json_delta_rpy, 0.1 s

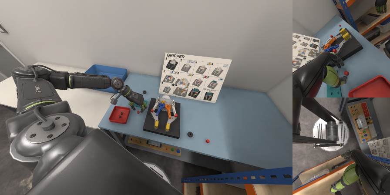R 1 -251 756, -43 -49 -76, 48 59 -65, 96, tips 15 -12 123, 21 106 124, 4 106 125, -13 107 122, -28 104 102. L 354 283 893, 0 -1 -100, -39 92 -1, 33, tips 15 -23 124, 24 -71 125, 7 -71 125, -10 -40 67, -22 -39 59. Base. Head 33 49. Camera 84 44 1424, 55 36 -76, 55 -84 0

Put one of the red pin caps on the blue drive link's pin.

{"left": {"position": {"x": -0.4, "y": -0.4, "z": -0.1}}}
